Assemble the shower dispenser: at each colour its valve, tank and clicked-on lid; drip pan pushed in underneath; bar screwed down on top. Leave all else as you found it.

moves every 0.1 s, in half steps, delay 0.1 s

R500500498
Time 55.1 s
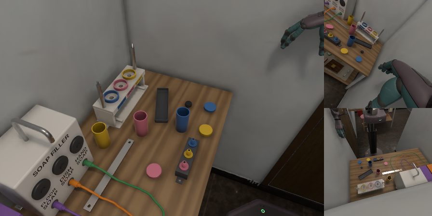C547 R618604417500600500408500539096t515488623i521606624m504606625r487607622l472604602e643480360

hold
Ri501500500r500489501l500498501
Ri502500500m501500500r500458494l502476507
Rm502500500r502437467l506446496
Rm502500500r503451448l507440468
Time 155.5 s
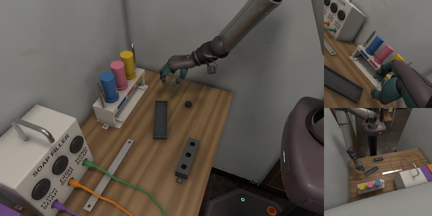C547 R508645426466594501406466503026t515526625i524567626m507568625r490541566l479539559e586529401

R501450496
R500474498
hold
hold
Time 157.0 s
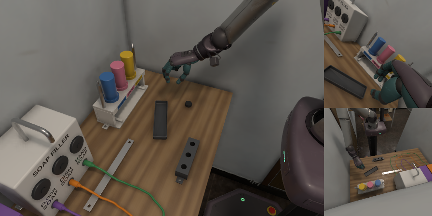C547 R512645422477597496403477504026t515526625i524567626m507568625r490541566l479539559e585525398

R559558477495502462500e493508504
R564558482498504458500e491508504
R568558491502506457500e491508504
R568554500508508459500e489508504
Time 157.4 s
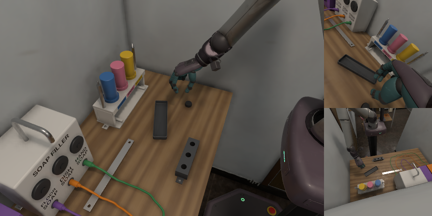C547 R523655418500600492400500505026t515526625i524567626m507568625r490541566l479539559e584527399

R565550511513508462500e489508504
R559544520518510465500e487510503
R549538528523512471500e487510503
R537532533528512478500e487510503
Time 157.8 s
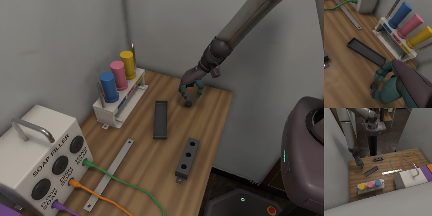C547 R533662419518598496402519509026t515526625i524567626m507568625r490541566l479539559e583528400

R522524536531510489500
R506516536533508498500
R488508534531506507500e487510503
R473502528529504515500e485512503
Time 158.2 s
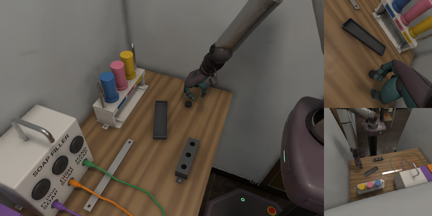C547 R538667426528595511405525520026t515526625i524567626m507568625r490541566l479539559e581530401

R459496517525500524500e487512503
R446490504519496531500e489512504
R437484489512492536500e491512504
R432480476505490540500e491512504
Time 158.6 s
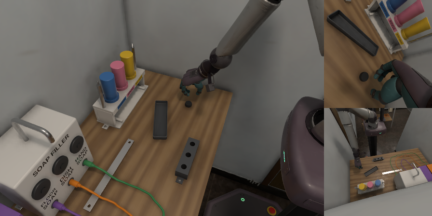C547 R531667430516596524403511523026t515526625i524567626m507568625r490541566l479539559e580532401

R431480461499486541500e491512504
R434478449492484541500e493512504
R439478438487482538500e493512504
R446478434482482535500e495510505
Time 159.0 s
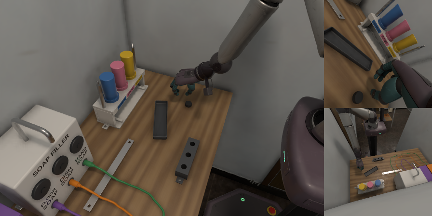C547 R519664425494597525402489516026t515526625i524567626m507568625r490541566l479539559e578533402

R453478431480480530500e495510505
R461480431479482528500e499510506
R471480433478482524500e497508503
R477482439479484518500e499510504
